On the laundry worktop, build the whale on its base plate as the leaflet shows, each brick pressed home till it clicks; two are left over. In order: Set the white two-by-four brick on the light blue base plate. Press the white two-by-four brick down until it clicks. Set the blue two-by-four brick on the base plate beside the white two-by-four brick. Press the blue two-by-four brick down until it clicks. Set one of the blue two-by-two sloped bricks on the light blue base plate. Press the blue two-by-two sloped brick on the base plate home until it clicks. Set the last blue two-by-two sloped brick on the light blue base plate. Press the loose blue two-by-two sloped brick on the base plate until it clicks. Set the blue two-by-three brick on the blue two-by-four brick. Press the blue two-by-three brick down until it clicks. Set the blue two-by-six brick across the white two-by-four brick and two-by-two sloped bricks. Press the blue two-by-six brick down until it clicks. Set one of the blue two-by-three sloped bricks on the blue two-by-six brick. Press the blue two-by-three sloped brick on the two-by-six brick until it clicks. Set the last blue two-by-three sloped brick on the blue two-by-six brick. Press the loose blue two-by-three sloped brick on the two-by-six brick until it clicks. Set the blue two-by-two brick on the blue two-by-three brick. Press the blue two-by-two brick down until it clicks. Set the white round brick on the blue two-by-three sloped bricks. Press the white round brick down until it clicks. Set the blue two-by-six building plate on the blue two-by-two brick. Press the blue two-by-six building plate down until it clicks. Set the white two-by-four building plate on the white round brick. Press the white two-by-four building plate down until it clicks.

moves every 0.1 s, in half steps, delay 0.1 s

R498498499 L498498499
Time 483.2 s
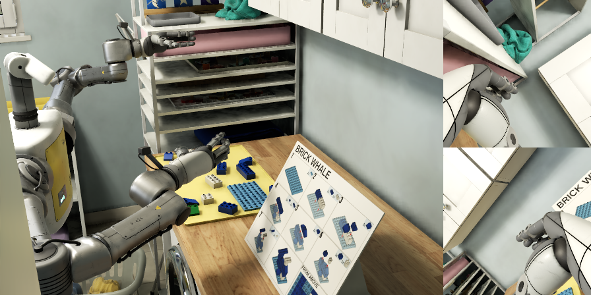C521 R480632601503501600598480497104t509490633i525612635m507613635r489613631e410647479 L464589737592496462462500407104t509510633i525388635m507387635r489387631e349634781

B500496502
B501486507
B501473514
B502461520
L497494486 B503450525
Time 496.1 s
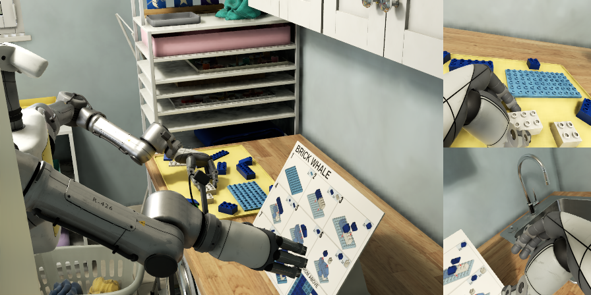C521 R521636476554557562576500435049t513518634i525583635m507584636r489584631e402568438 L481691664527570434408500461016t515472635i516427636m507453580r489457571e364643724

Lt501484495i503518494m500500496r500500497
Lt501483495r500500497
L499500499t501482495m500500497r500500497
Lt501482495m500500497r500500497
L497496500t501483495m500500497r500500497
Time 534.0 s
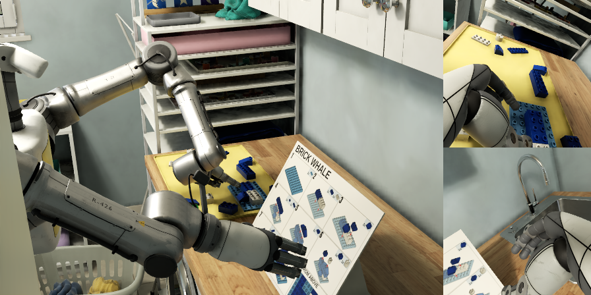C521 R521636476554557562576500435049t513518634i525583635m507584636r489584631e401568439 L500681649576557531545488412026t514479635i516420635m507453580r489457571e451592663

hold
L513498501
L526500502
L523516502
L510532501501500499500
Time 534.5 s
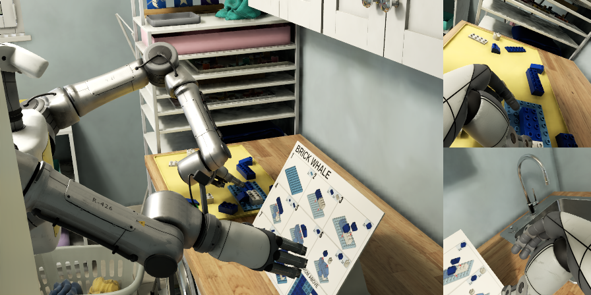C521 R521636476554557562576500435049t513518634i525583635m507584636r489584631e401568439 L504682649576557531546488412026t514479635i516420635m507453580r489457571e452593662

L501532501
L497522503
L496520502
L496526502
L497532503t500500499
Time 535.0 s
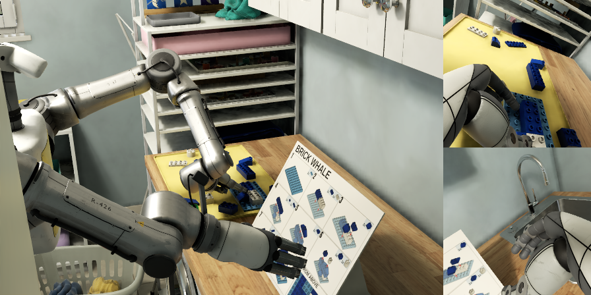C521 R520636475554557562576500435049t513518634i525583635m507584636r489584631e402568439 L505686649578554532546486412026t514478634i516420635m507453580r489457571e454598661

L496538504
L496538504t500501500
L496534504
L496524504e508508483
L496510504t500501502
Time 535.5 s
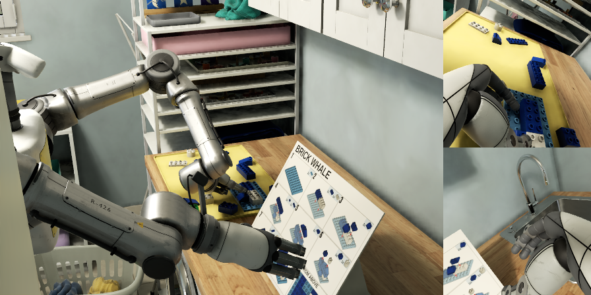C521 R520636475554557562576500435049t513518634i525583635m507584636r489584631e402568439 L505687649579554531545483413026t514479633i516420635m507453580r489457571e453598662

L497496503
L493484502
L480474501
L465466500
L470476500
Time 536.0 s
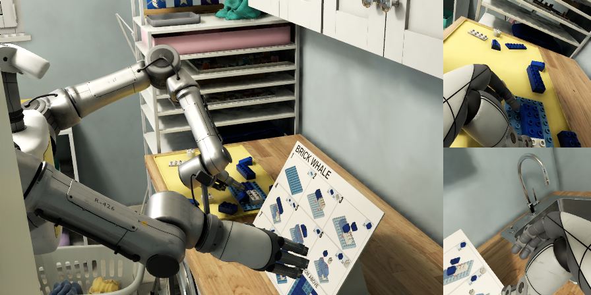C521 R521637476553557562576500435049t513518634i525583635m507584636r489584631e401568439 L503683650577556531545487412027t514479635i516420635m507453580r489457571e452594662

Lt500500499
L499498501
hold
hold
hold
